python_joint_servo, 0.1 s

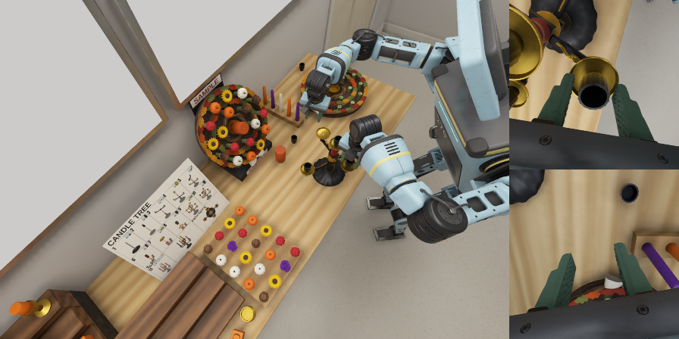R joints 115 34 -82 85 -91 97 -13, 570 -194 178, 0 1 -100, 90 -44 -1, 44. L joints 133 23 -95 99 -75 89 123, 473 67 231, 0 0 -100, -74 67 0, 43. Torso joints 415. Base. Camera 750 533 1113, 8 -46 -88, -99 3 -11
right.servo_j([2.011, 0.589, -1.438, 1.477, -1.585, 1.695, -0.233])
right.gripper.move(0.044)
left.servo_j([2.315, 0.406, -1.665, 1.734, -1.304, 1.552, 2.143])
left.gripper.move(0.043)
torso.move(0.415)
base.move(0.000, 0.000, 0.000)

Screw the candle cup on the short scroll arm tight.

left.gripper.move(0.003)
